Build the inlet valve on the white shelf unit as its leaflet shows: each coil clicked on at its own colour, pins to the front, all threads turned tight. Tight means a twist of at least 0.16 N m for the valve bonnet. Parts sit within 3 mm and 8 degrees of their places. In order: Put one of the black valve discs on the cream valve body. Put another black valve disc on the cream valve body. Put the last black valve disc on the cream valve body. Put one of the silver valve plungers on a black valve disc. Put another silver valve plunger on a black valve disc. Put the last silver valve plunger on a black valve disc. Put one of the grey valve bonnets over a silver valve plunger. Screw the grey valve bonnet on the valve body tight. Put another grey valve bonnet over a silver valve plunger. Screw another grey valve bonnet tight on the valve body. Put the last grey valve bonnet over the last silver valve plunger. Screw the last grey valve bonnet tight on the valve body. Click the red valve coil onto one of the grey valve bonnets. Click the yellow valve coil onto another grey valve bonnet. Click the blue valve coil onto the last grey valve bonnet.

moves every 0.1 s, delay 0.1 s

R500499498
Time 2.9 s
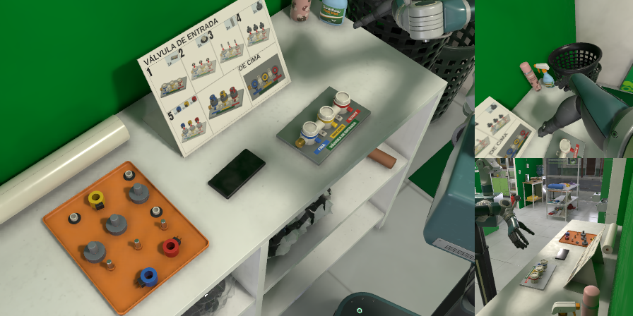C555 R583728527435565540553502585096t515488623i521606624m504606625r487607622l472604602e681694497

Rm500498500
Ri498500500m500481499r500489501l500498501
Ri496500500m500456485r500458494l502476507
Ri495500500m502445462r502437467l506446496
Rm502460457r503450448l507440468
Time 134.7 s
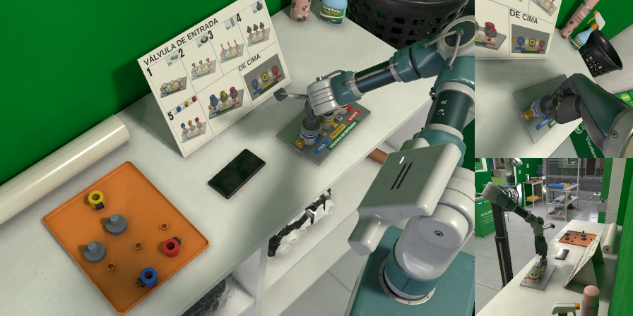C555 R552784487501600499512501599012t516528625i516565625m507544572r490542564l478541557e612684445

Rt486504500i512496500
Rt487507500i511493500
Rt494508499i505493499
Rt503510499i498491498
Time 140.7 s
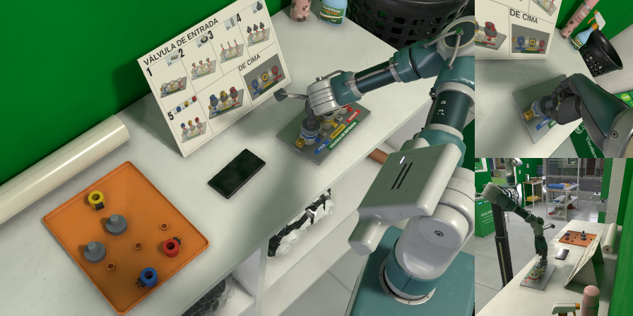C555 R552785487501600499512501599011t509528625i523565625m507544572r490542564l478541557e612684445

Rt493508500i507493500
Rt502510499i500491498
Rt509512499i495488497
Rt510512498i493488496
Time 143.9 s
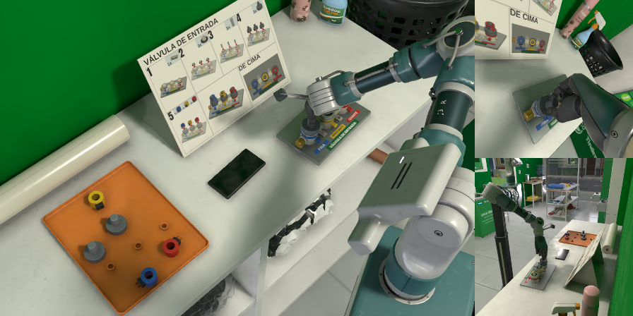C555 R552785488501600499512501599005t513532625i517560625m507544572r490542564l478541557e612684445

Rt503500499i498502500
Rt502496500i499505500
Rt501496500i499505500
Rt497497500i502504500
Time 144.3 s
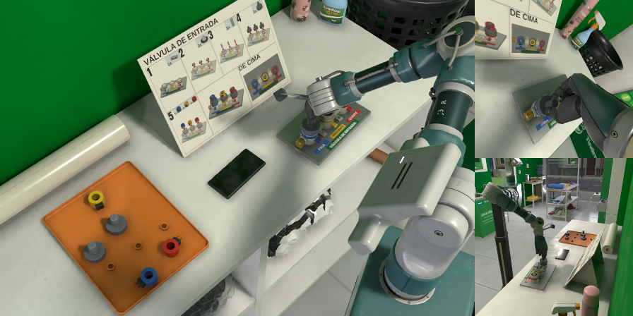C555 R552785487501600499512501599010t516529625i515564625m507544572r490542564l478541557e612684445

Rt491500500i508500500
Rt487504500i513496500
Rt487507500i512494500
Rt494508499i505493499
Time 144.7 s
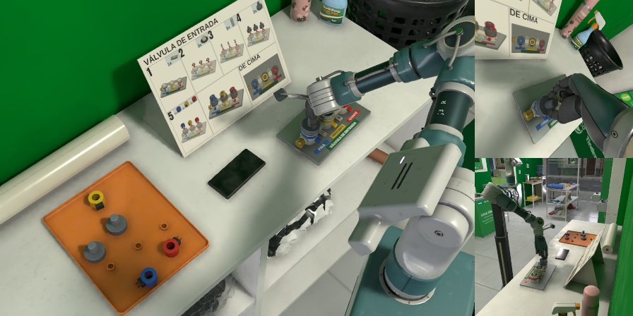C555 R552785487501600499512501599007t503531625i528562625m507544572r490542564l478541557e612684445

Rt503510499i498490498
Rt510512499i494488497
Rt512508499
Ri496494498
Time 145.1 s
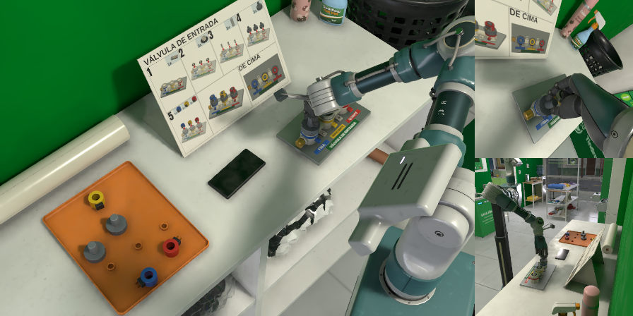C555 R552785487501600499512501599000t504537625i526555625m507544572r490542564l478541557e612684445

Rt511507498i496493497
Rt511508498i495493497
Rt511509497i495493496
Rt512510497i495493496
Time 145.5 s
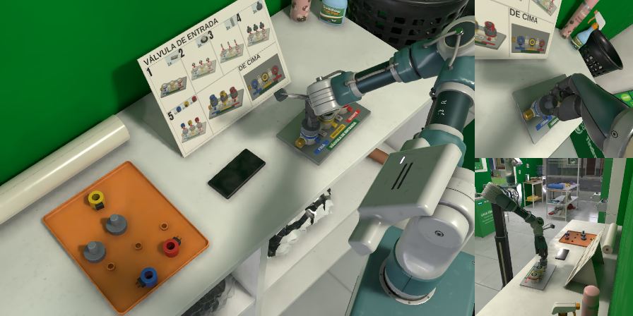C555 R552785487501600499512501599002t507534625i523557625m507544572r490542564l478541557e612684445

Rt512512496i496492496
Ri496491496
Rt509513496
Rt504500500i497502501
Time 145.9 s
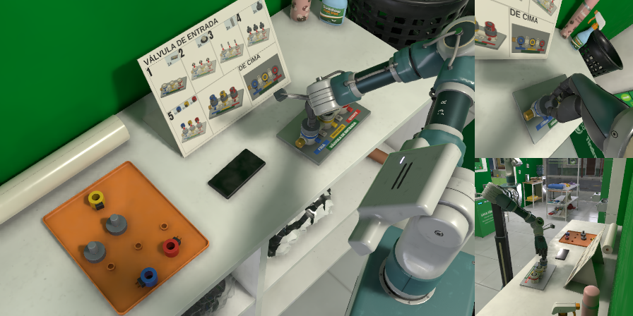C555 R552785487501600499512501599005t514532625i516560625m507544572r490542564l478541557e612684445

Rt503498500i499504501
Rt502496500i499505500
Rt500496499i501504499
Rt493498500i506502500
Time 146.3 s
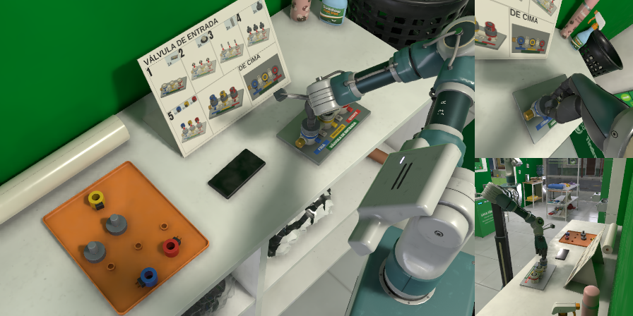C555 R552785487501600499512501599011t516528625i515565625m507544572r490542564l478541557e612684445

Rt488502500i511498500
Rt486506500i512494500
R500500498t492508500i508493500
Rt500509500i501491499
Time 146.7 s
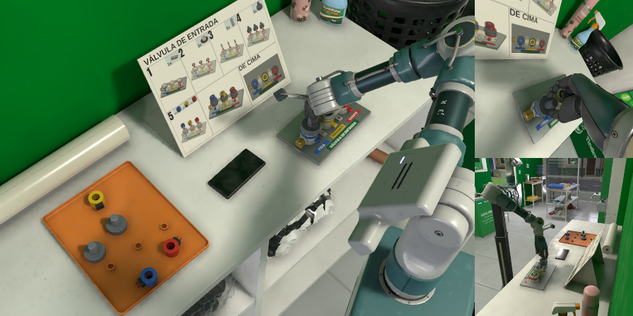C555 R552785487501600499512501599005t502532625i529561625m507544572r490542564l478541557e612685445

Rt507512499i495489497
Rt510512498i493488496
Rt511508499i496493498
hold
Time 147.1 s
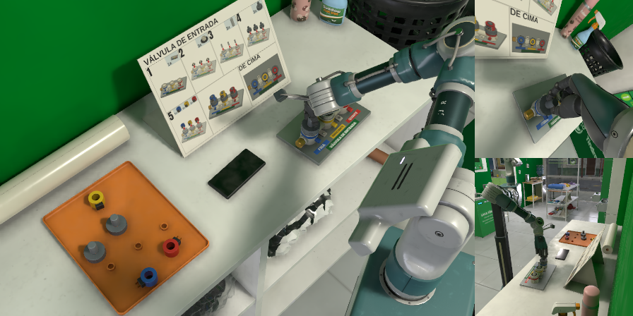C555 R552785487501600499512501599000t504536625i525555625m507544572r490542564l478541557e612685445

Rt511508498i496493497
Rt511509497i495493496
Rt512510497i495493496
Rt512511496i495492496
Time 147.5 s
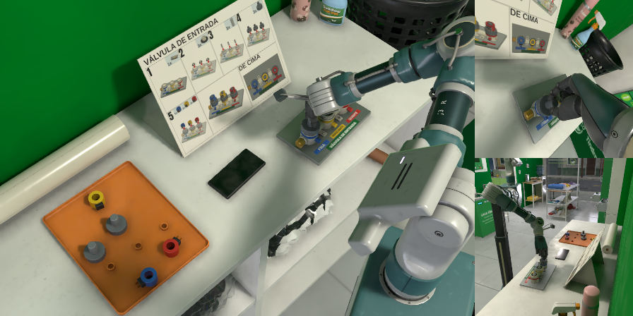C555 R552785487501600499512501599002t508533625i522557625m507544572r490542564l478541557e612685445

Rt511512496
Rt510513496i497490497
hold
Rt503499499i498503500
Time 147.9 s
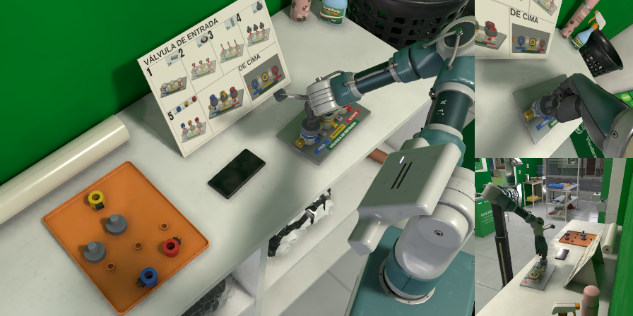C555 R552785487501600499512501599005t515532625i516560625m507544572r490542564l478541557e612685445

Rt502496500i499505500
Rt501495500i499505500
Rt495497500i503503500
Rt489500500i509499500
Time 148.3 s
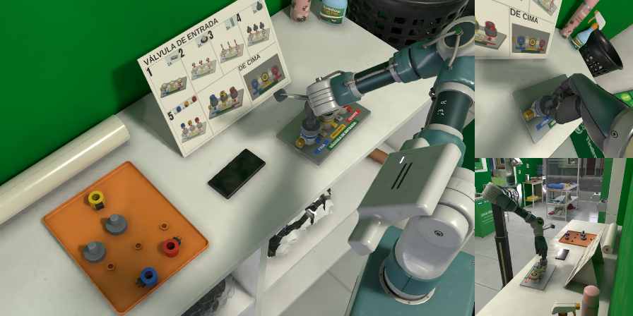C555 R552785487501600499512501599012t515528625i516565625m507544572r490542564l478541557e612685445

Rt486505500i513495500
Rt489507500i511494500
Rt497508499i504493499
Rt505511499i497490498
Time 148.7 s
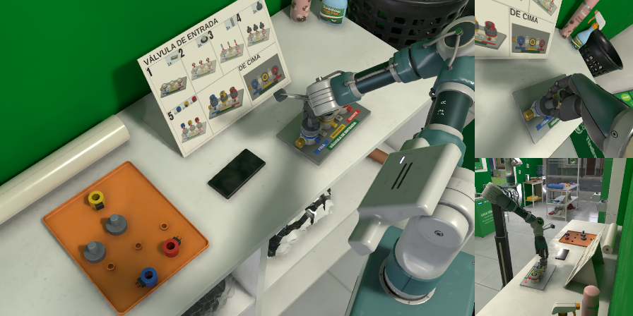C555 R552785487501600499512501599003t501534625i530559625m507544572r490542564l478541557e612685445

Rt509512498i493488496
Rt511508499
Ri496494498
Rt511507499
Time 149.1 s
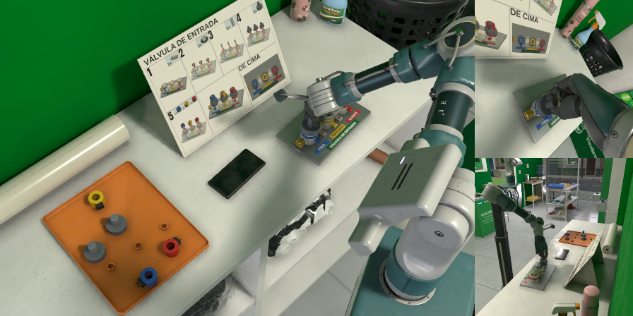C555 R552785487501600499512501599000t504536625i525555625m507544572r490542564l478541557e612685445

Rt511509498i496494497
Rt511510497i495493496
Rt512510496i495492496
Rt511511496i495491496
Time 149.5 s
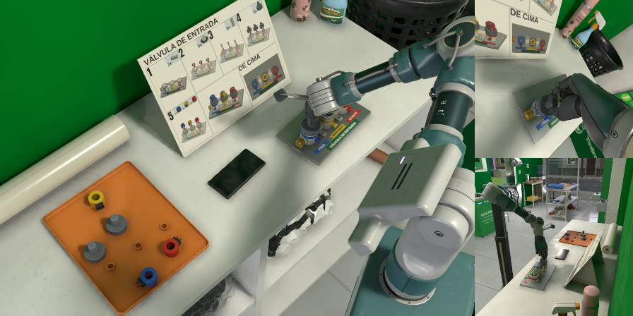C555 R552785487501600499512501599003t509533625i521558625m507544572r490542564l478541557e612685445

Rt510512496
R501499498t509513496
Rt504500500i498502501
Rt502497499i498505500
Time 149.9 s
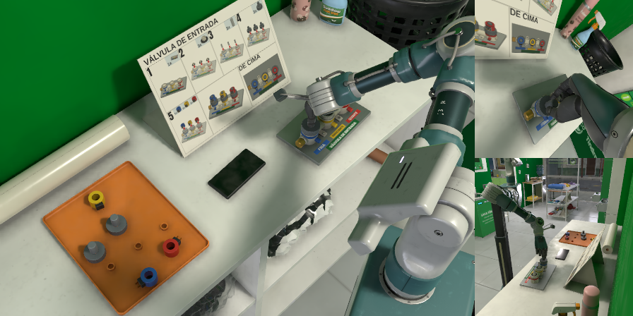C555 R552785487501600499512501599006t516532625i516561625m507544572r490542564l478541557e612685445

Rt501495500i498505500
Rt497496500i501504500
Rt492499500i507501500
Rt487504500i512497500
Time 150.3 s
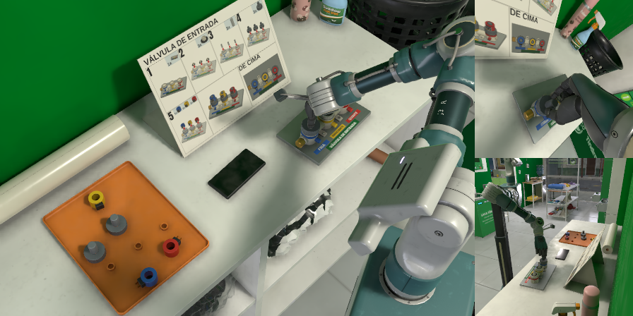C555 R552785487501600499512501599012t513527624i518566625m507544572r490542564l478541557e612685445

Rt487507500i512494500
Rt493508500i507493500
Rt502509499i500491498
Rt509512499i495488497
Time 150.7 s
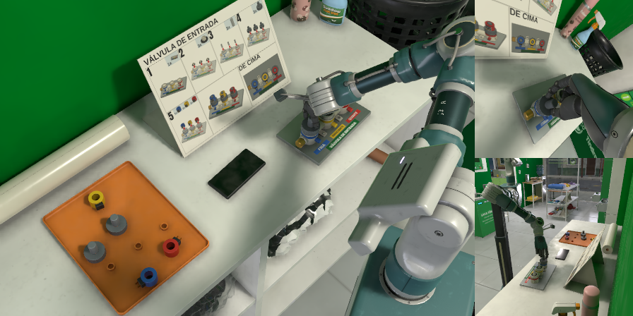C555 R552785487501600499512501599000t502536625i529558625m507544572r490542564l478541557e612685445

Rt510512498i494488496
Rt510507499i495493498
Rt511507498
Ri495493497
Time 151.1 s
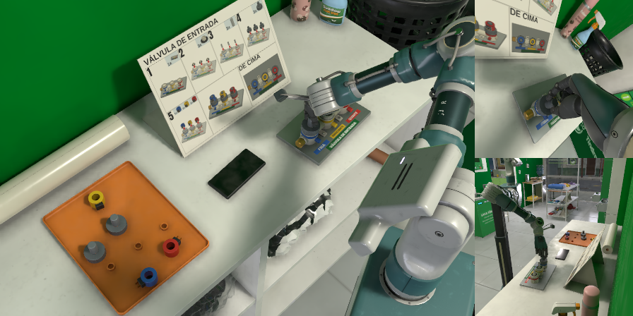C555 R552785487501600499512501599000t505536624i525556625m507544572r490542564l478541557e612685445

Rt512509497
Rt512510497i495492496
Rt512511497i495492496
Rt511512496
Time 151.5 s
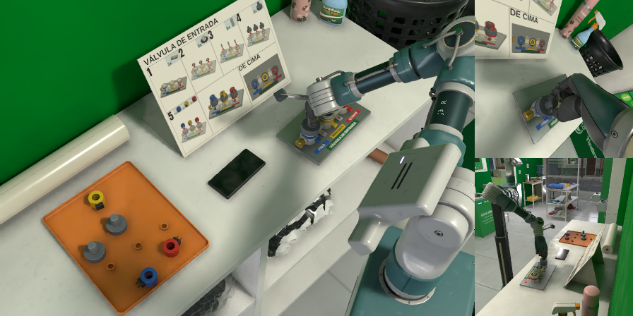C555 R552785487501600499512501599004t510533625i520559625m507544572r490542564l478541557e612685445

Ri498489496
Rt507513495i499489496
Rt503498500i498503500
Rt502495500i498506500
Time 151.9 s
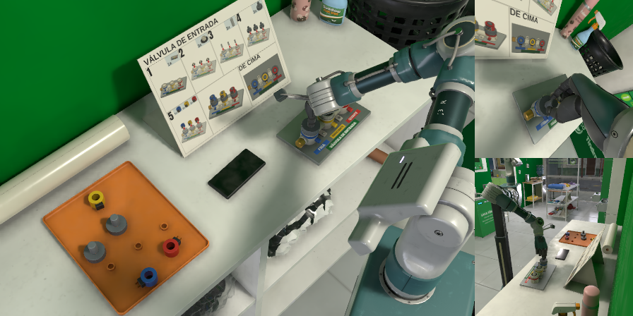C555 R552785487501600499512501599006t515531624i516561625m507544572r490542564l478541557e612685445

Rt500495500i500505500
Rt495497500i505503500
Rt489502500i511498500
R500500499t486506500i513495500
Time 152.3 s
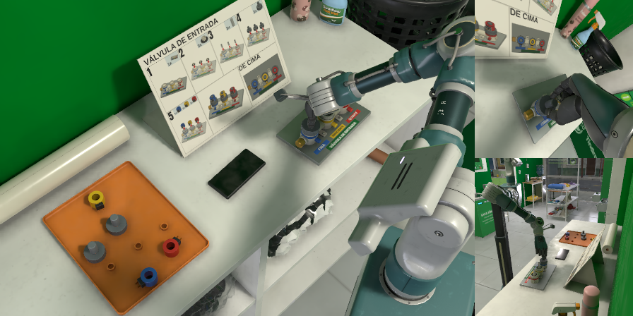C555 R552785487501600499512501599012t511528625i521565625m507544572r490542564l478541557e612685445

Rt490508500i509493500
Rt498509500i502492499
Rt506511499i496489497
Rt510512498i493488496
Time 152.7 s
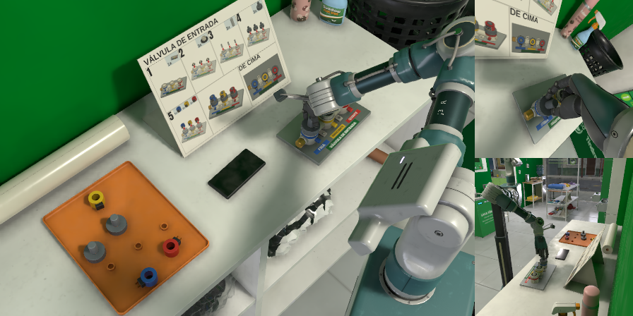C555 R552785487501600499512501599000t503536625i528555624m507544572r490542564l478541557e612685445

Rt511508499i495493498
hold
Rt511508498i496494497
Rt511509497
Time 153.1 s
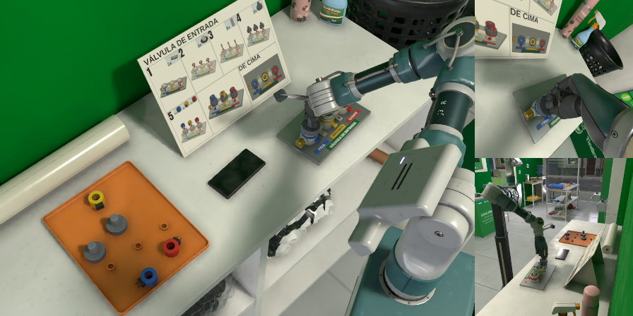C555 R552785487501600499512501599000t505535625i525556625m507544572r490542564l478541557e612685445

Rt511510496i495493496
Rt511511496i495492496
Rt511512496
Rt510513496i497490497
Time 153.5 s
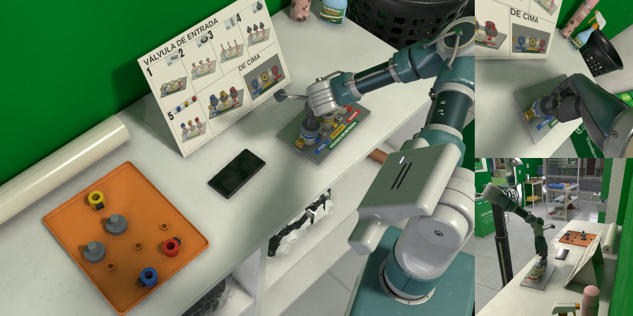C555 R552785487501600499512501599004t511532625i519559625m507544572r490542564l478541557e612685445

hold
Rt504499499i498502500
Rt502496500i499505500
Rt500495500i499505500
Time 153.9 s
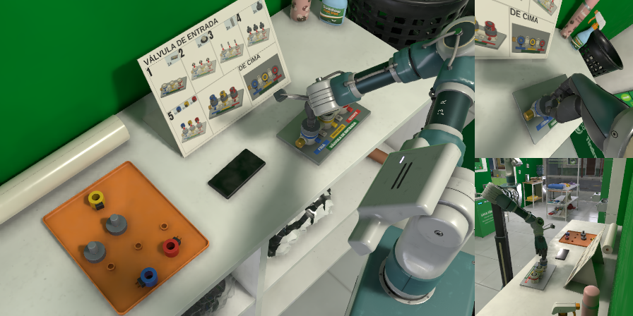C555 R552785487501600499512501599008t517530624i516562625m507544572r490542564l478541557e612685445

Rt496497500i502504500
Rt490500500i508500500
Rt487504500i513496500
Rt488507500i512494500
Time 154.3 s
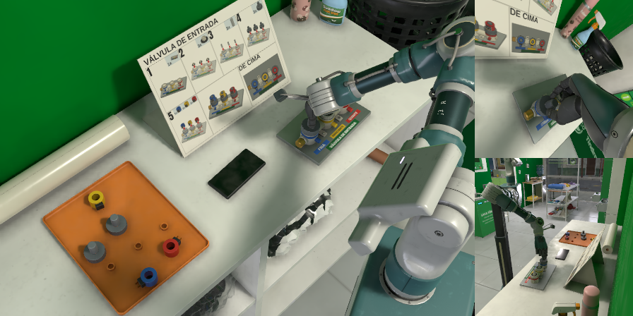C555 R552785487501600499512501599010t507529625i524564625m507544572r490542564l478541557e612685445

Rt495508499i505493499
Rt503510499i498490498
Rt509512499i494488497
Rt511509500i494491498
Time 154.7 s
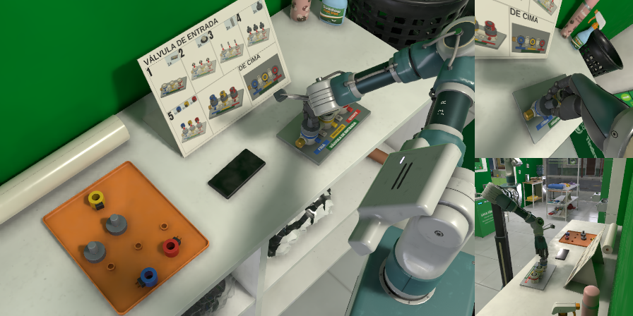C555 R552785487501600499512501599000t503536624i527554624m507544572r490542564l478541557e612685445

Rt511508499i496494498
Ri496494497
Rt511508498
Rt511509497i495493496
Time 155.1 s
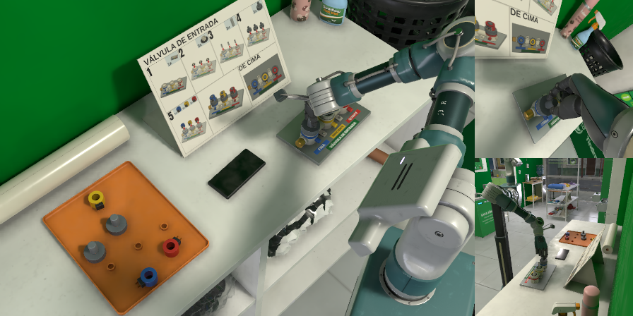C555 R552785487501600499512501599000t506535625i524556625m507544572r490542564l478541557e612685445

Rt511510496
Rt511511496i495492496
Rt510512496
Rt509513496
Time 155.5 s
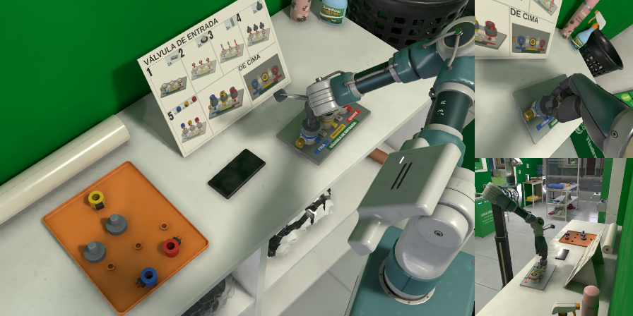C555 R552785487501600499512501599005t512532625i518560625m507544572r490542564l478541557e612685445

R501499498t504500500i497502501
Rt503497500i498504501
Rt502495500i498506500
Rt499496499i500504499
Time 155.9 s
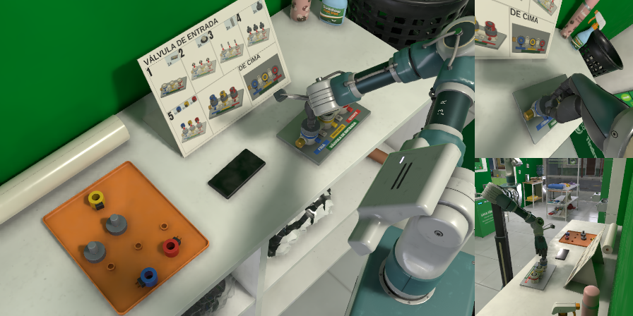C555 R552785487501600499512501599010t516529625i515564626m507544572r490542564l478541557e612685445

Rt494499500i506502500
Rt488503500i511497500
Rt487506500i513494500
Rt491507500i508493500
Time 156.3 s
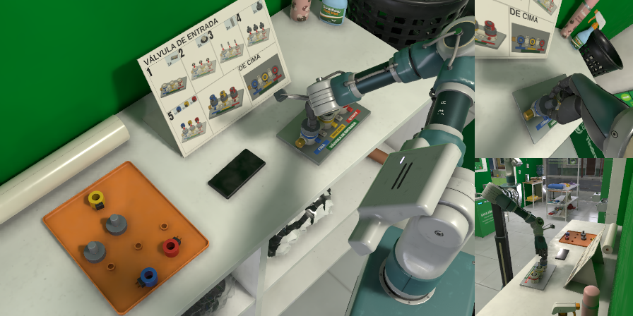C555 R552785487501600499512501599008t505530625i526563625m507544572r490542564l478541557e612685445

Rt500509500i501492499
Rt507512499i495489497
Rt510512498i493488496
Rt511508499i496493498
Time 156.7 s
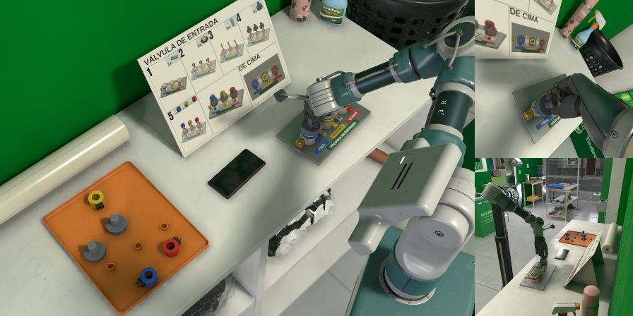C555 R552785487501600499512501599000t504537625i526555624m507544572r490542564l478541557e612685445

Ri496493498
Rt511508498i496493497
Rt511509497i495493496
R500500499t512510497i495492496
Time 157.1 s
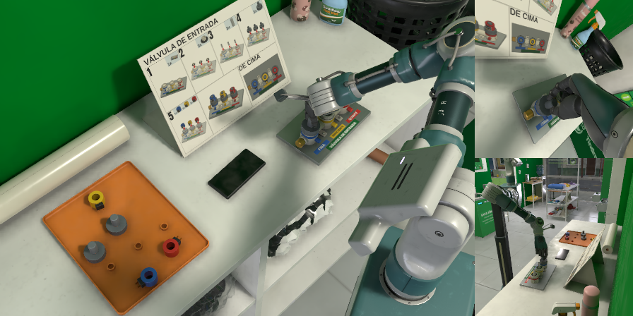C555 R552785487501600499512501599001t506535625i523557625m507544572r490542564l478541557e612685445

Rt512510496i495492496
Rt512512496
Ri497491497
Rt511513496
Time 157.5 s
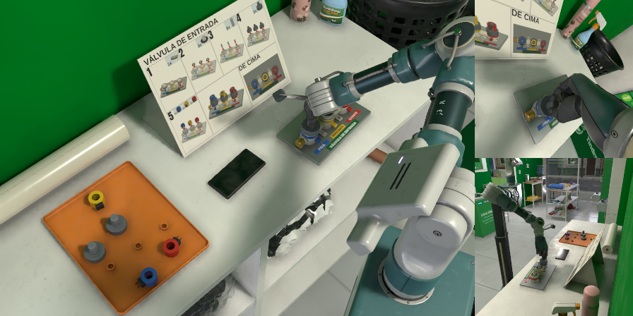C555 R551785487501600499511501599004t510532624i518558625m507544572r490542564l478541557e612685445

Rt507510497i499493497
Rt506502499i499500499
Rt501494500i499507500
Rt501494501i498508501
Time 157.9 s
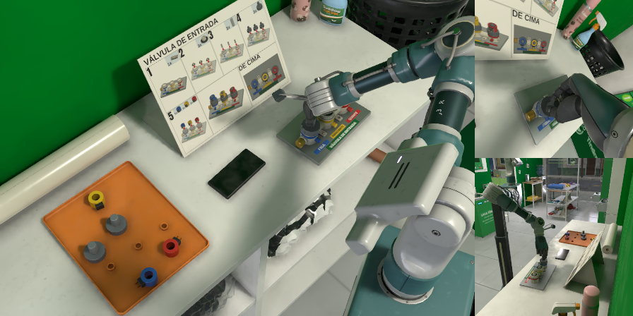C555 R551785488501600499511501599006t516532624i516561624m507544572r490542564l478541557e612685445

hold
Rt499498500i500502500
hold
hold
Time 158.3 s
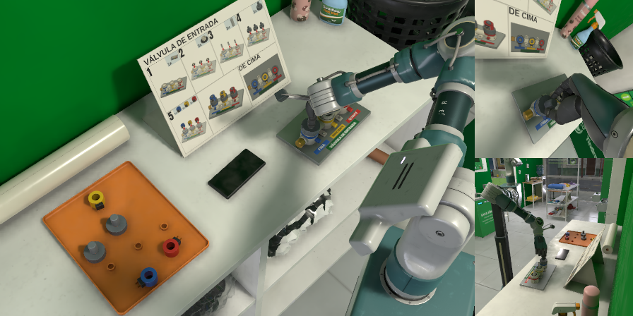C555 R552785487501600499512501599012t516528624i515566625m507544572r490542564l478541557e612685445

Rm500500501
Rt499500500m499500502r500499501l500499501
Ri499501501
Rt499504500i499499500r500499502l501499502
Rt500505500i500496500
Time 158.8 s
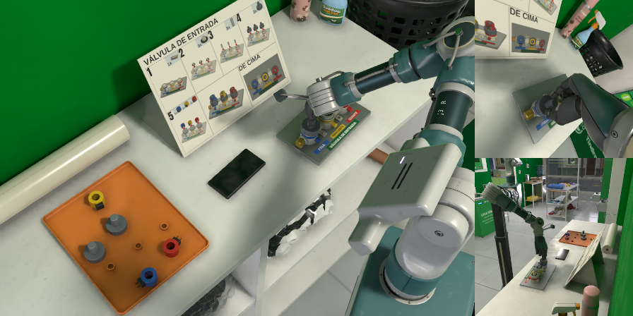C555 R552785487501600499512501599012t515528624i515567625m506544574r490540565l478540558e612685445

Ri501495500
Rt500501500
Rt500499500i500496500
Rt500503499i500497499
Rt501508498i501494498m500500498r500500498l500500499
Rm500500497r500500497l500500497
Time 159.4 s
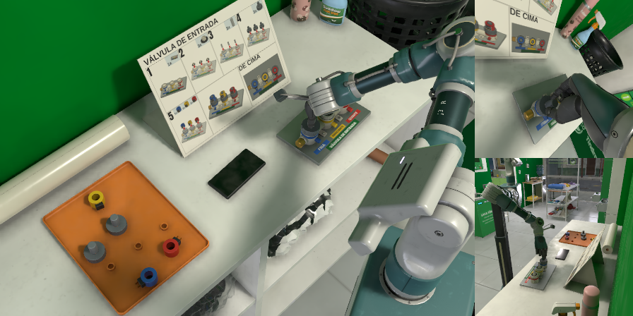C555 R552785487501600499512501599007t515531624i516562625m506544574r490540566l479539559e612685445

hold
Rm500500497r500500497l501500498
Ri500494498m500500497r500500497l501501498
Rm500500497l500501498
Rt500507498m500500497r500500497l500500498
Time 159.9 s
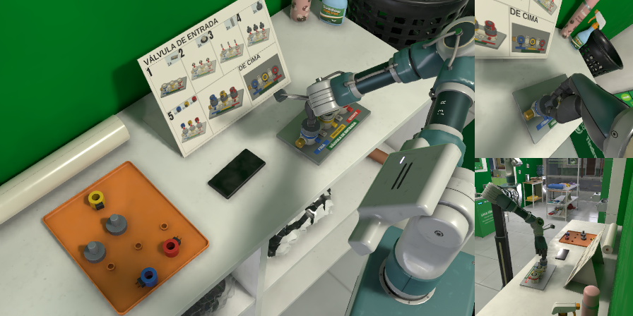C555 R552785487501600499512501599006t515532624i516561625m506544569r490540561l479540555e612685445

Rm500500497l500500498
Rt500508498m500500497r500501498l500501498
Ri501493498m500500497r500501498
Rl500501498
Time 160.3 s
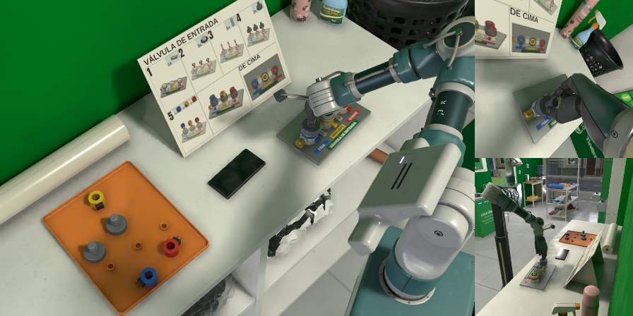C555 R552785487501600499512501599006t515532624i515562625m506544565r490541558l478541553e612685445

Rm500501498r500501498
Rt501508498
Rt501509498i501492498r500501499
Rr500501499
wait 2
Ri502491497m500500501r500500501l500500501
Rt500498500i500502500m500500502r500499502
Rt499495500i500505500m500500503r500499503l500499502
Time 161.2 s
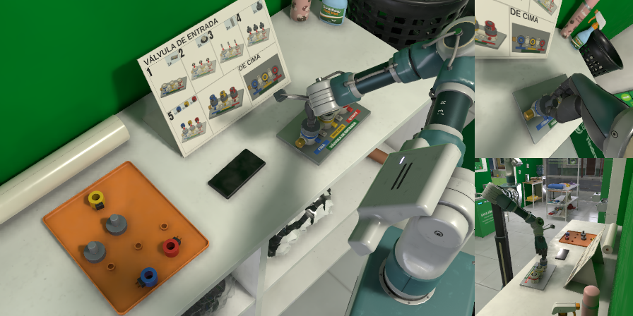C555 R552785487501600499512501599007t515532624i516562625m506545564r490542557l478541552e612685445

Rt496496500i504504500
Rt490500500i509500500m500500502r500500502l501499502
Rt488505500i512496500m500500502
Rt489507500i510494500r500500502l501500502
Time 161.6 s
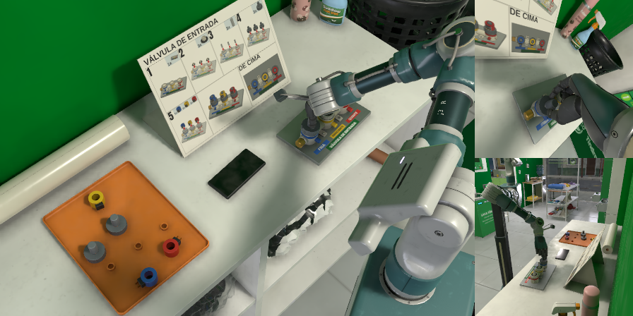C555 R552785487501600499512501599010t506530625i525564625m506545567r490541560l479540554e612685445

Rt497508499i503493499m500500502
Rt505510499i497490498
Rt510512498i494487496
Rt511508500i495492498
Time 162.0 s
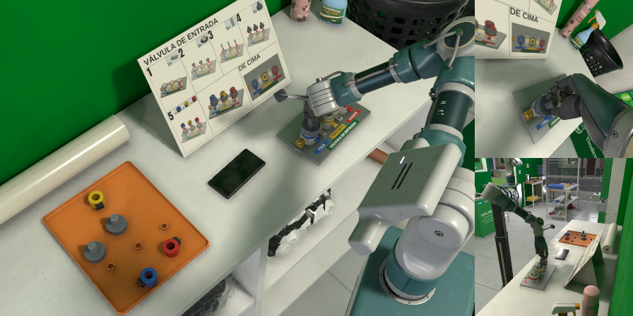C555 R552785487501600499512501599000t504537624i527555624m506545569r490541561l479540555e612685445

Rt511508499r500500501
Ri496494497m500500501l500500501
Rt511509498i495493497
Rt512509497
Rt513510497i495493497
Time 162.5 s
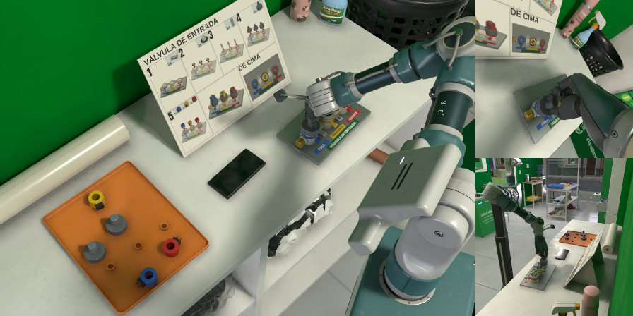C555 R552785487501600499512501599001t504535624i522557625m506545570r490541562l479540556e612685445

Rt515511496i496492496
Ri496491496
hold
Rt511511497i499491497
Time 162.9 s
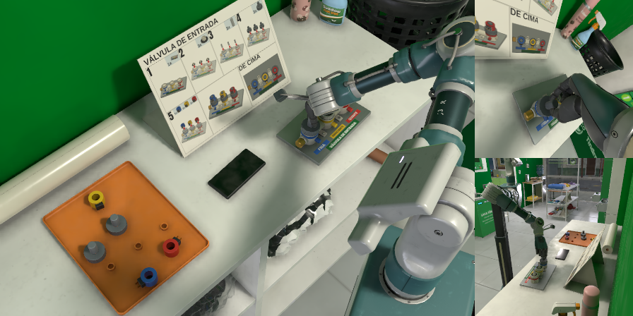C555 R552785488501600499511501599004t505533623i517559625m506545570r490541562l479540556e612685445

Rt512506499i500497499
Rt512498500i499505500
Rt512495501i498507500
hold
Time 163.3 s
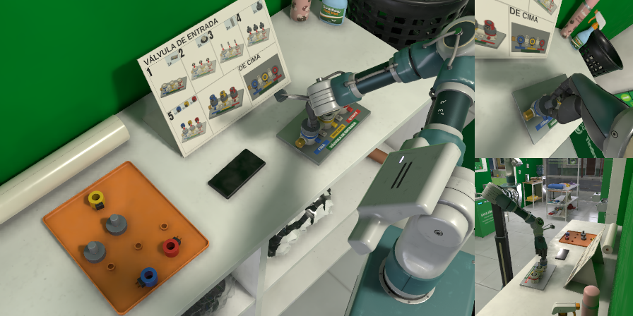C555 R552785487501600499512501599009t515530624i516564625m506545570r490541562l479540556e612685445

Rt501497500
hold
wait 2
Rm500500502r500500502l500500501
Rt499500501l500500502
